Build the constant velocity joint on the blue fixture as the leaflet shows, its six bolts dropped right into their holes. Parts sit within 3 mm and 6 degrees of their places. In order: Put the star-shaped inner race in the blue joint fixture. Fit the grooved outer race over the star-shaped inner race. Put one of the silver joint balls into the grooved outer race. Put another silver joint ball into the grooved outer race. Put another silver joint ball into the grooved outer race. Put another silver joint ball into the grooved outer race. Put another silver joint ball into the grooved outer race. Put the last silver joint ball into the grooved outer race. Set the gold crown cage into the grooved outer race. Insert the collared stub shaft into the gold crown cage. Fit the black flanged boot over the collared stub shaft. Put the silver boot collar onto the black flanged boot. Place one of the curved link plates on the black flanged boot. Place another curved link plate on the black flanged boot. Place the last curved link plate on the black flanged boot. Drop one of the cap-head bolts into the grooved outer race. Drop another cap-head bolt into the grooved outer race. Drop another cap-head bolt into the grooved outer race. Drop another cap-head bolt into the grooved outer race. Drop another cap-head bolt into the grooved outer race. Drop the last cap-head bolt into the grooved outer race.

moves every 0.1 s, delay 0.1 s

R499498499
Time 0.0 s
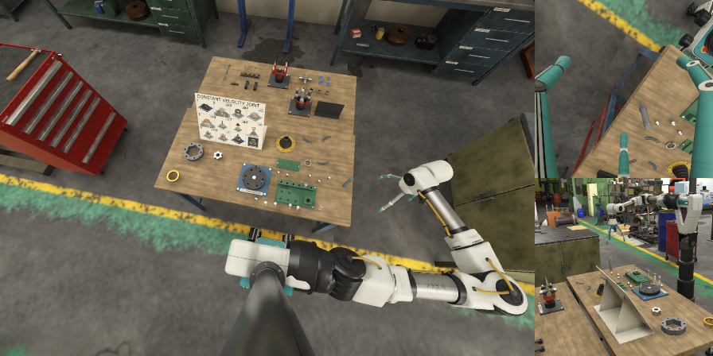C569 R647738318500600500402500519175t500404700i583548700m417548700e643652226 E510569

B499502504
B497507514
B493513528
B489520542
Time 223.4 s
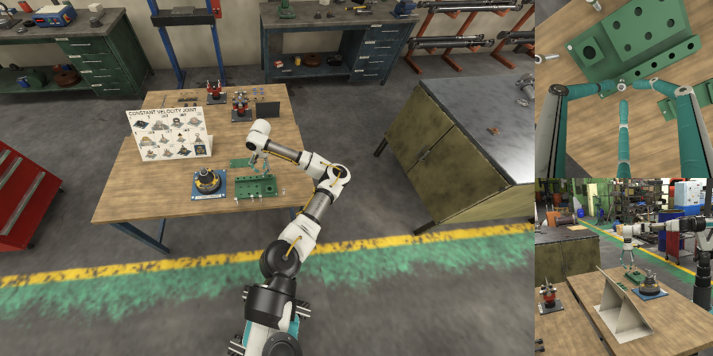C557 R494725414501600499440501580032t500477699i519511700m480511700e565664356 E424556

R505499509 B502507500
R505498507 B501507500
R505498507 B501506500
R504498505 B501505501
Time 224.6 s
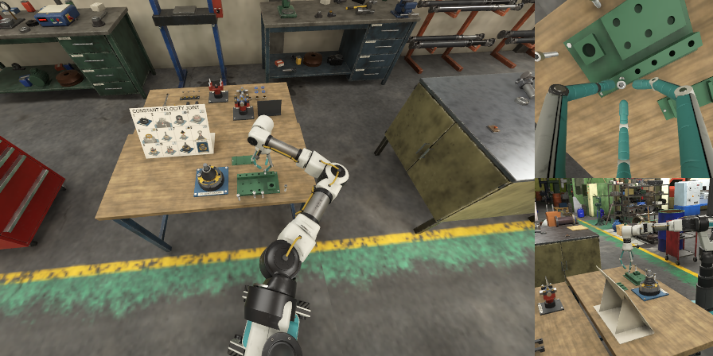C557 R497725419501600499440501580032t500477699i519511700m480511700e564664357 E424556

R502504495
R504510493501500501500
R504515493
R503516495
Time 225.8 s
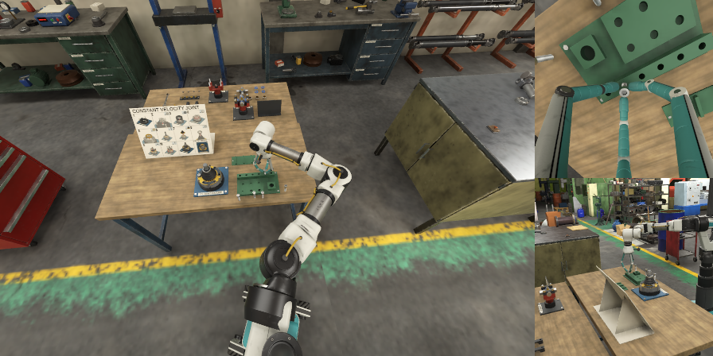C557 R497732417500600500440500580015t500486699i512507699m488507699e567665355 E424556

Ri499499500m501500500
Rt500507498i491494497m509495497
Rt500514495i482489492m518490493
Rt500512495i484491493m515491494
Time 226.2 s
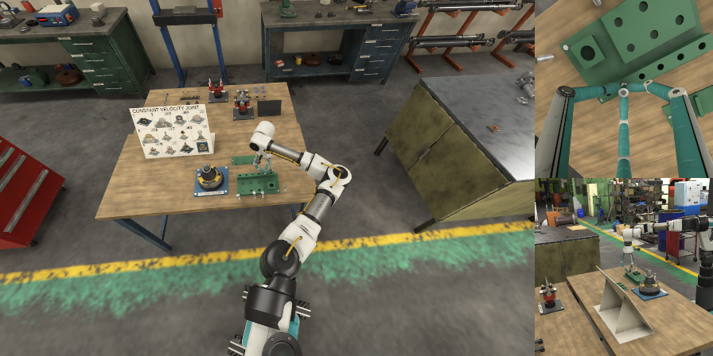C557 R497732417500600500440500580011t500488699i510506699m489506698e567665355 E424556

Rt500511496
Rm515491494
Rt500511496i484490493m516491493
hold
Rt500512496m517491493
Ri483489493
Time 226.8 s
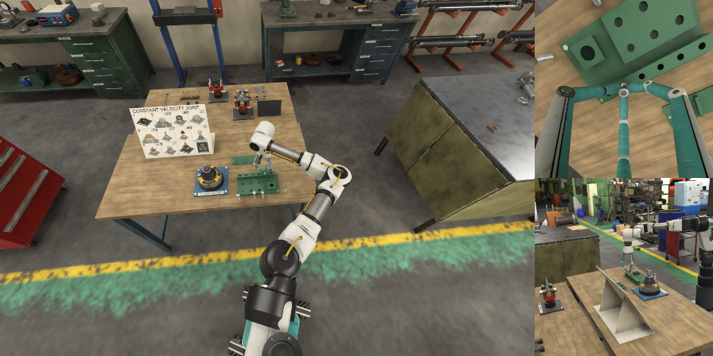C557 R497732417500600500440500580011t500488698i510506699m489506698e567665355 E424556

Ri482489492m518490492
Rt500513495
Ri482488492m519490492
Ri481488491
R501492498t500514495m520489491
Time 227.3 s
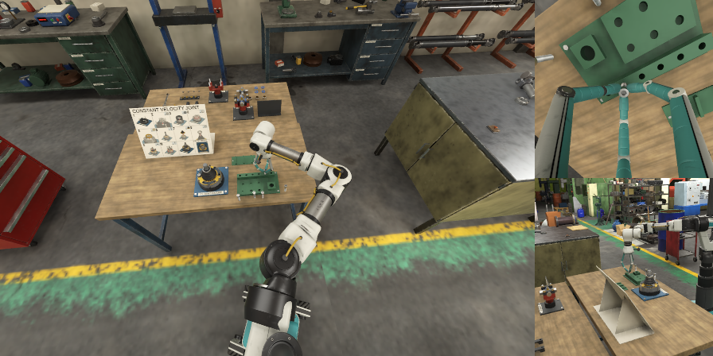C557 R497732417500600500440500580011t500488698i510506699m490506698e567665355 E424556

R501482499i480488491
R497469498501498500500m521488491e495501504
R490458496501495500500t500515494i479487490m521488490
R475456492500489500500m522488490
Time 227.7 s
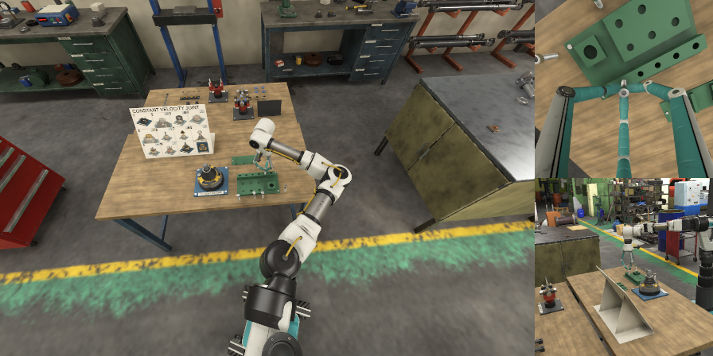C557 R497724417500600500439499579010t500489698i510506699m490506698e566664356 E424556

R458462487500483500500e474483518
R442472483500479500500
R434481479501477500500
R430485478501476500500
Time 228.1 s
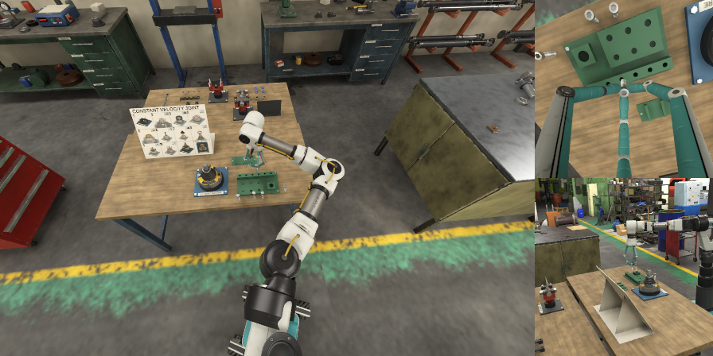C557 R481714413500600501424499565010t500489698i510506699m490506698e556660362 E424556

R429487478501475500500
R429487479500475500500
R429488479500475500500
R430488478500475500500
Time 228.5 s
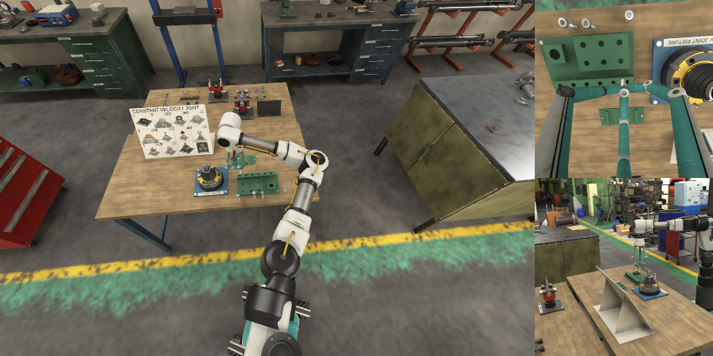C557 R458711407500600501409500541010t500489698i510506699m490506698e541657370 E424556

R430488478501475501500
R430487478501475501500
R430488478501475501500
R431491478501476500500
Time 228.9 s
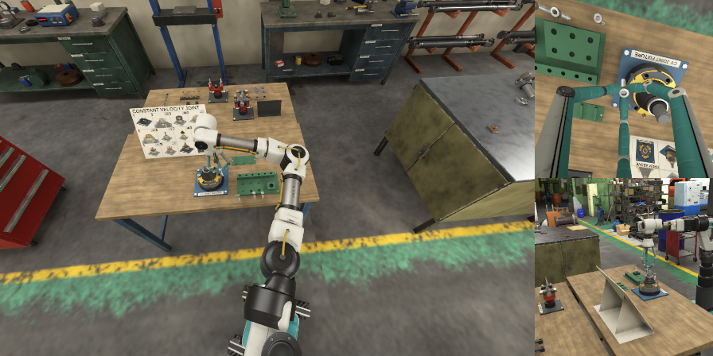C557 R435707401499600502401499514010t500489698i510506699m490506698e522654374 E424556

R434497479501477500500e442493504
R446506483501481500500
R464515488501486501500
R481517493
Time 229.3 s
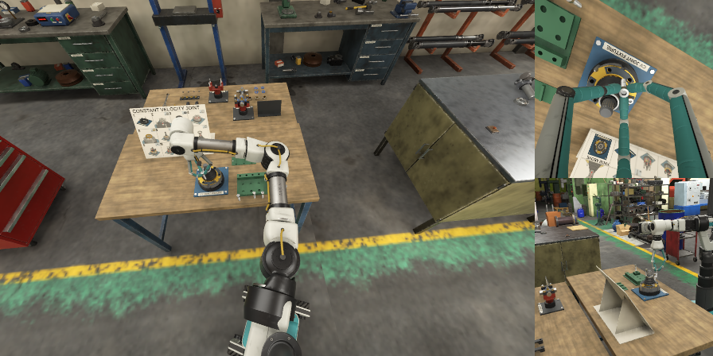C557 R417709396500600502400500492010t500489698i510506699m490506698e506653375 E424556

R493512496500496501500
R498505498
Rt500514495i478486489
hold
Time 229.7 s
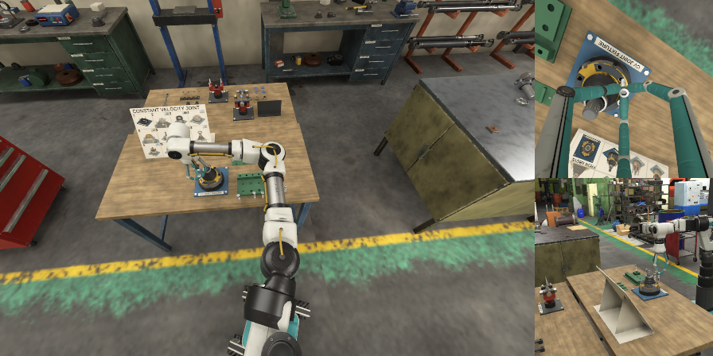C557 R414712395499600502401499488010t500489698i510506699m490506698e505654375 E424556

hold
R503500502500500502500e503508501
R505501505499500503500
R505504505
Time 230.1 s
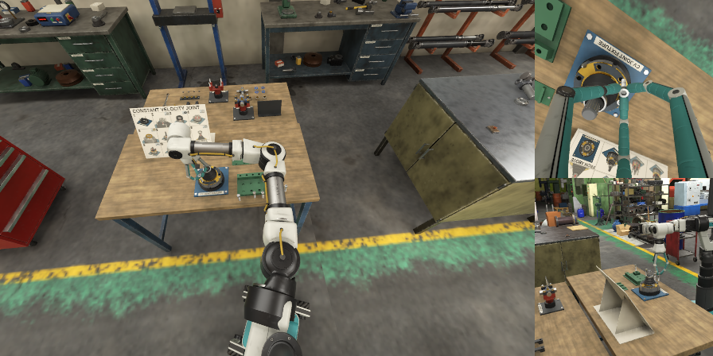C557 R416712396498600502401498488010t500489698i510506698m490506698e507653375 E424556

R504505503499500502500
R502505500
hold
hold
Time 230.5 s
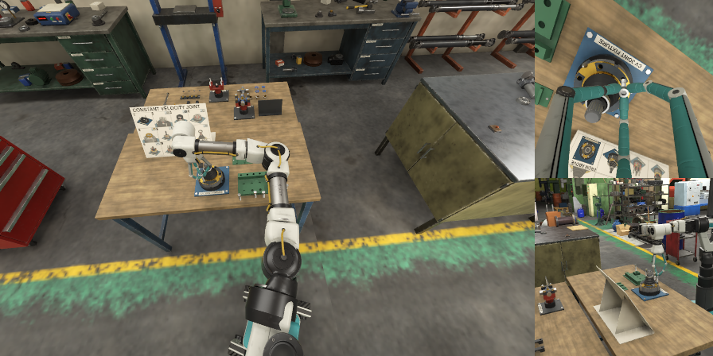C557 R417713396496600501401496488010t500489698i510506698m490506698e509654375 E424556

hold
R501498498
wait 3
R501499498501500499500
R500501498502500499500m523488489
R500503498
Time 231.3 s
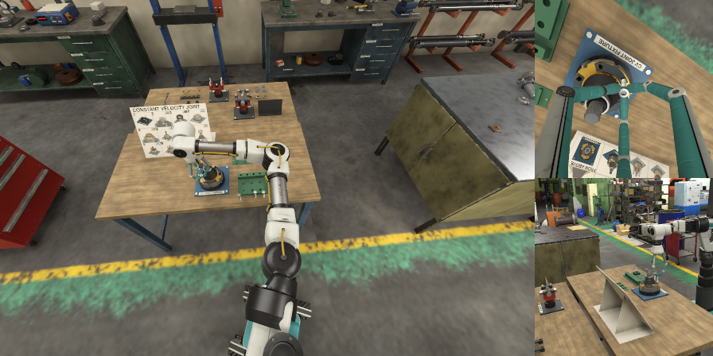C557 R417713396496600501401497488010t500489698i510506698m490506698e508654375 E424556

R500504498
R501505498
R501505499
R501505499
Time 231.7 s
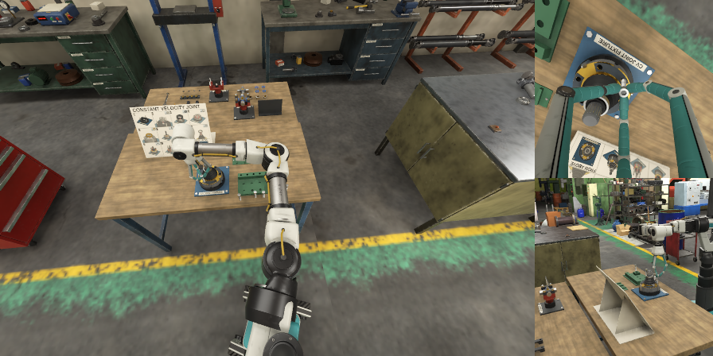C557 R416715396497600502401497488010t500488698i510506698m490506698e509654375 E424556

R501505499
R501506498
R501506498
R501506498
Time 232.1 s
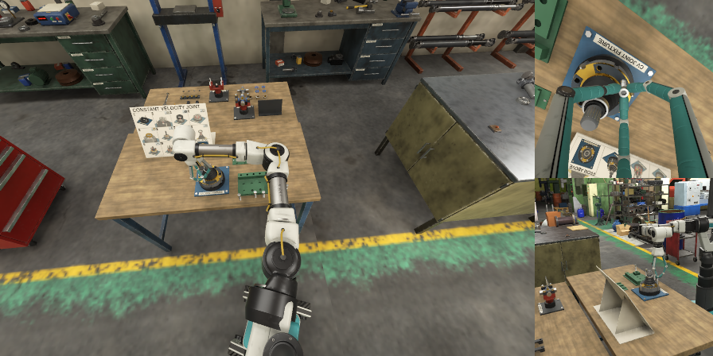C557 R416717396497600502401497488010t500488698i510506698m490506698e509655375 E424556

R501505499
R501505499
R501505499
R501505499
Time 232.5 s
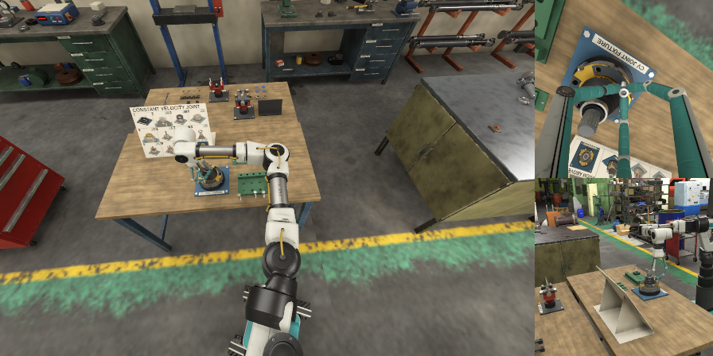C557 R417719396497600502401497488010t500488698i510506698m490506698e509655375 E424556

R501505498
hold
R501501498
hold
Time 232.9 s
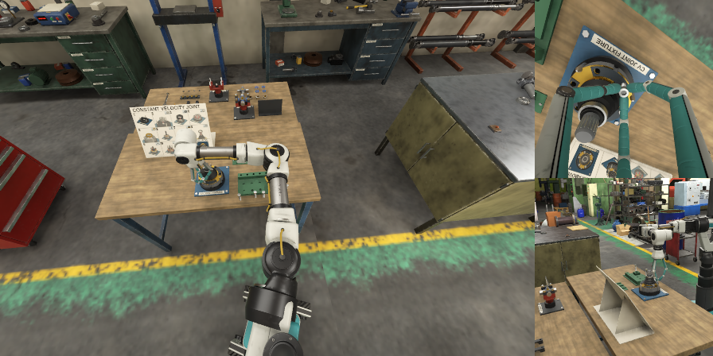C557 R417721396497600502401497488010t500488698i510506698m490506698e509655375 E424556

hold
Rt500513496i477487489m522487489
hold
Rt500507498i488493495m512494495
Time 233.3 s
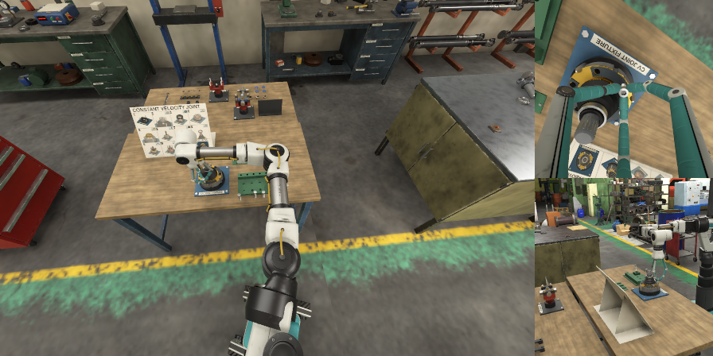C557 R417721396497600502401497488010t500488698i509505698m490505698e509655375 E424556

Rt500501499i500500501m500501500
Rt500500499i501501500m500501500
Rt500499500i501501500m499501500
Rt500498500i501501499m499501500
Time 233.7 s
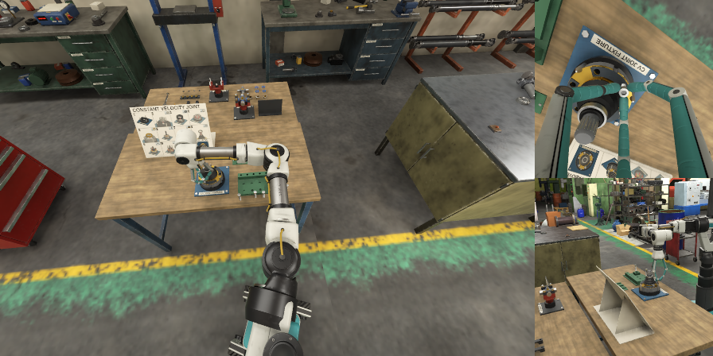C557 R417721396497600502401497488015t500486698i512507699m488507698e509655375 E424556

Rt500498500i502501500m498501500
Rt500497500i504502500m497502500
Rt500497501i504502501m497502501
Rt500497501i504502500m497502501
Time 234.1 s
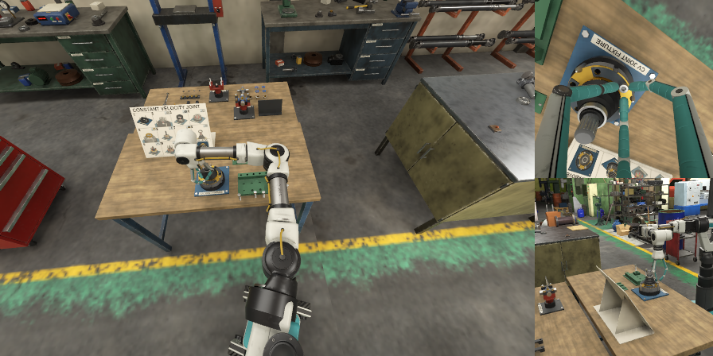C557 R417721396497600502401497488022t500483698i515509699m485509699e509655375 E424556

Rt500497501i502501500
Rm498501500
hold
hold
Ri501500500
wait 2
R503493494501497499500
R507488488501494499500t500497500i502501500m498501500
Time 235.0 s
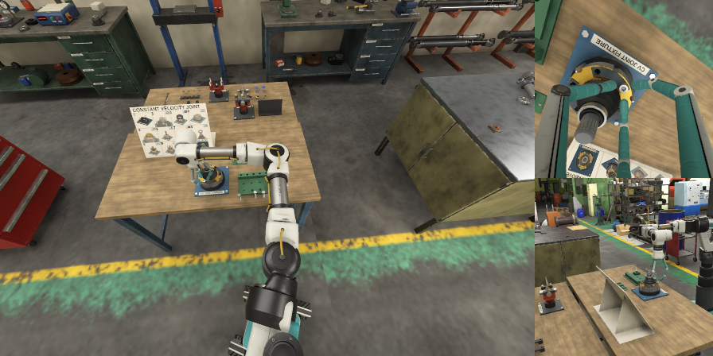C557 R417721396497600502401497488028t500480699i518510699m482510699e509655375 E424556

R515488476500488499500
R523492465500482499500
R535497460499476499500
R545501461499473499500
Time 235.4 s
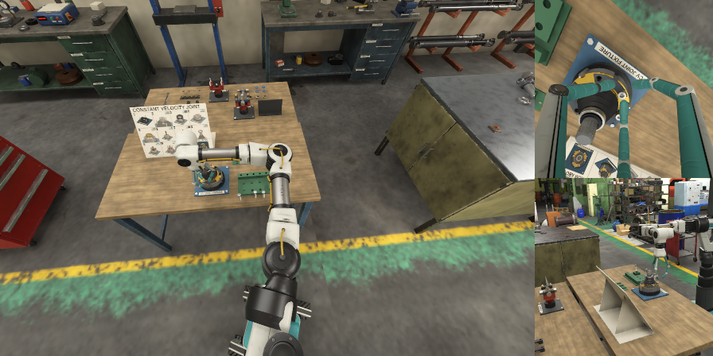C557 R421719389498600503403498474032t500477699i520511699m481511699e516655375 E424556

R555503470499471499500
R561504479499471498500
R564504488499471498500
R564504493499471498500
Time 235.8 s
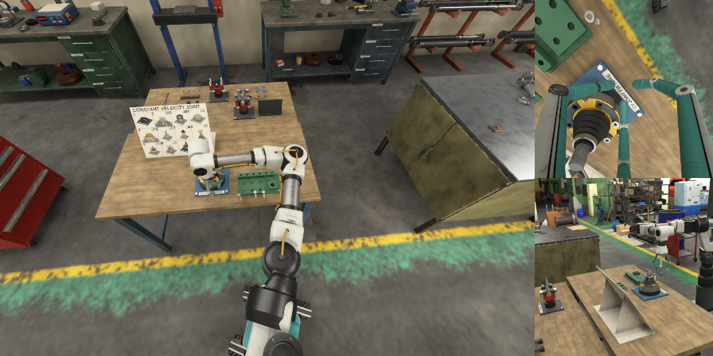C557 R438720380498600502416499445033t500477699i520511699m481511699e534656372 E424556

R563505496499471498500e558503481
R558507497499473499500e554505479
R546510498499479499500
R532513498499485499500
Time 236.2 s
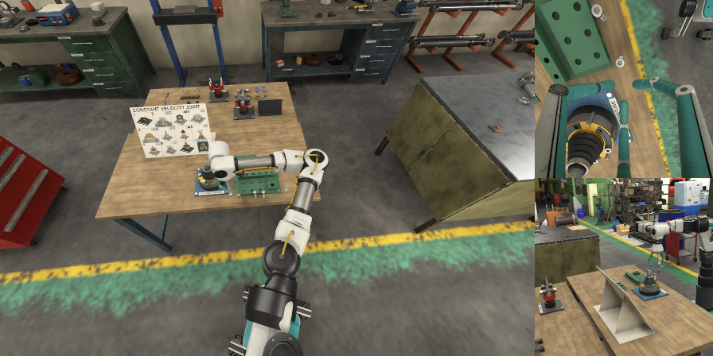C557 R457722379499600500437500422033t500477699i520511699m481511699e551657366 E424556

R518510498
hold
R503501499
hold
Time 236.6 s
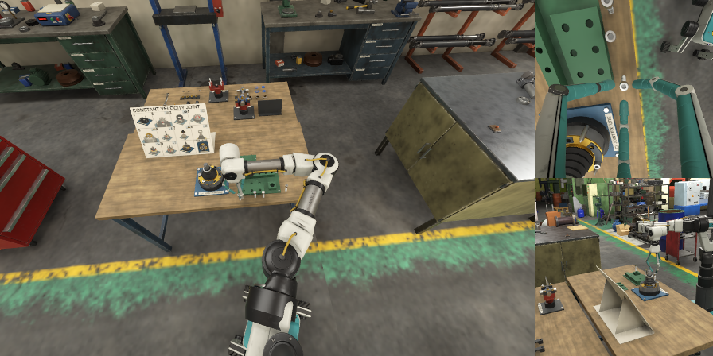C557 R463726378500600500445500416033t500477699i520511699m481511699e555657364 E424556

hold
hold
R500505499
R499512499
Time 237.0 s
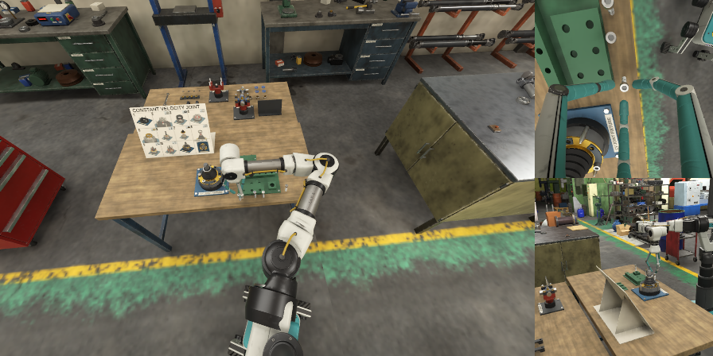C557 R463726379500600500445500416033t500477699i520511699m481511699e554657364 E424556

R499516499
R500515499
R501510499
R501505498
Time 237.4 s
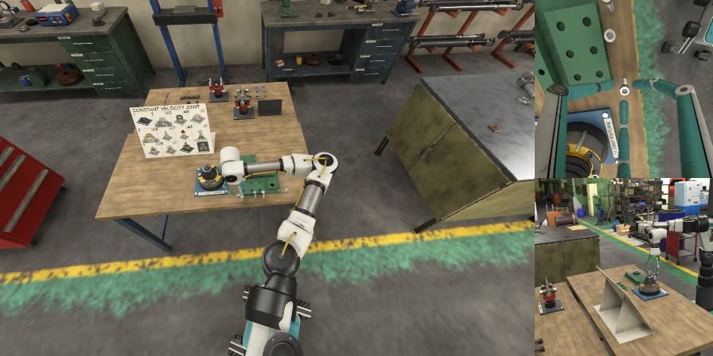C557 R463731379500600500445500416033t500477699i520511699m481511699e554657364 E424556

hold
Rt500503500i498499500m502499500
Rt500508500i493497500m507496500
Rt500512500i490495500m510494500
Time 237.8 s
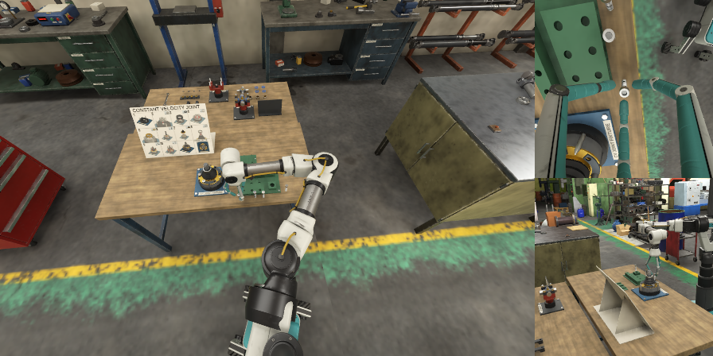C557 R463732379500600500445500416026t500481699i517510699m483510699e554657364 E424556

Rt500502499i497498499m503498499
Rt500508497i489494496m510494496
Rt500515494i481489492m518489492
Rt500519493i477487490m523487490
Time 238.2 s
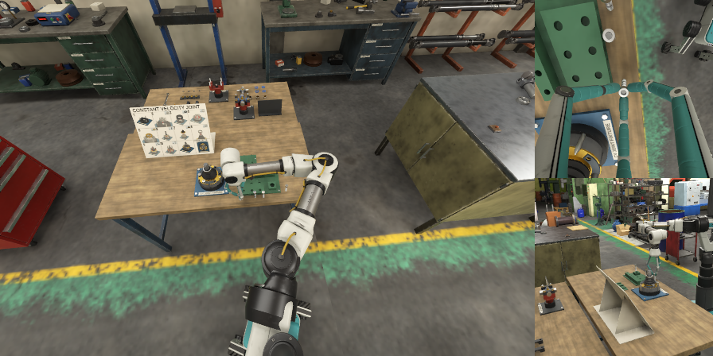C557 R463732379500600500445500416011t500488698i510506698m489506698e554657364 E424556

Ri479487491
Rt500517494
hold
hold
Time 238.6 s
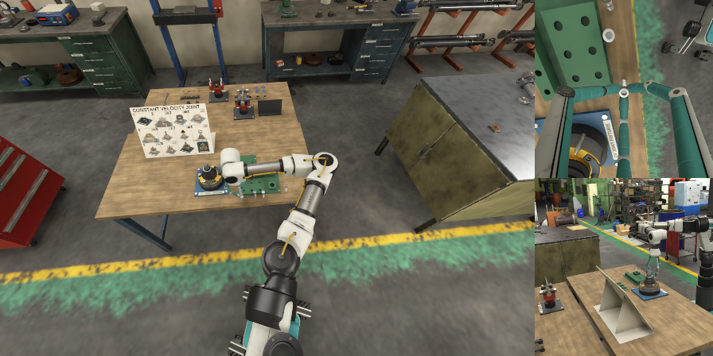C557 R463732379500600500445500416010t500489698i510506698m490506698e554657364 E424556

hold
R499487501501497500500
R496476505501494500500
R487464517500486500500
R478459530500478500500
